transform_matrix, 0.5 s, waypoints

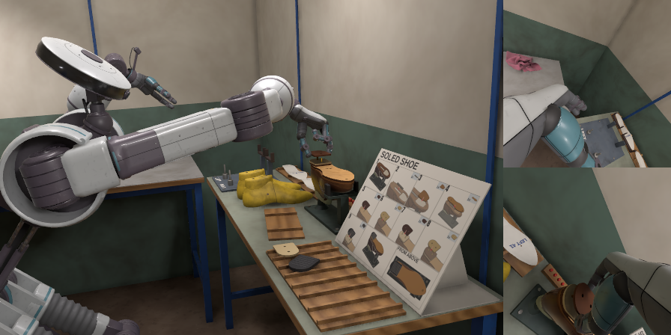R 852 203 214, 3 -50 -87, 100 8 -1, 35, tips 22 20 153, 21 94 155, 9 55 78. L 359 664 395, 77 -28 -58, -11 -94 31, 119, tips 21 14 152, 30 -130 154, 6 -130 154. Base. Camera 383 -1265 531, 15 96 -23, 98 -17 -6
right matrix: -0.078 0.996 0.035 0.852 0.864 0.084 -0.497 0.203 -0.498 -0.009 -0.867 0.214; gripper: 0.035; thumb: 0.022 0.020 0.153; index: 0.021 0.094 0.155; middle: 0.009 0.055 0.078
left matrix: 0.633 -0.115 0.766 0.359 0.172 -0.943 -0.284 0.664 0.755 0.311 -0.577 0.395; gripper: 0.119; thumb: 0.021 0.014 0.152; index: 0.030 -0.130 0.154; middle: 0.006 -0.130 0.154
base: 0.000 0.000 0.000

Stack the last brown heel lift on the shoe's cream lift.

right matrix: -0.073 0.996 0.043 0.853 0.867 0.085 -0.492 0.202 -0.494 0.001 -0.870 0.200; gripper: 0.020; thumb: 0.022 0.032 0.151; index: 0.023 0.082 0.153
left matrix: 0.633 -0.115 0.766 0.359 0.171 -0.943 -0.284 0.664 0.755 0.311 -0.577 0.395
